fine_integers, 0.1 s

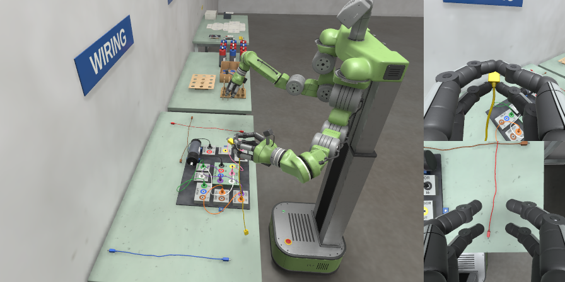R 567 -337 1069, 41 0 -91, 0 -100 0, 30, tips 18 -23 147, 18 23 146, -18 23 147, -18 -23 147. L 525 496 1315, 80 -59 -8, -60 -80 0, 0, tips 18 6 141, 18 -4 142, -18 -10 147, -18 10 147. Base. Camera 550 1335 1925, 6 -80 -59, -100 -8 0
56686,-33682,106938,-30711,33,-6603,3034,1843,-2315,14658,1842,2319,14641,-1842,2308,14666,-1842,-2282,14651,52522,49617,131450,19409,-6434,17852,0,1842,588,14114,1842,-370,14159,-1842,-1050,14703,-1842,998,14712,0,0,0

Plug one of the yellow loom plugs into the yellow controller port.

56898,-33667,106815,-30720,29,-6561,3001,1844,-2250,14654,1842,2325,14636,-1842,2262,14662,-1842,-2341,14648,52738,49608,131300,19420,-6427,17827,0,1842,535,14015,1842,-75,14010,-1842,750,13803,-1842,-752,13812,0,0,0
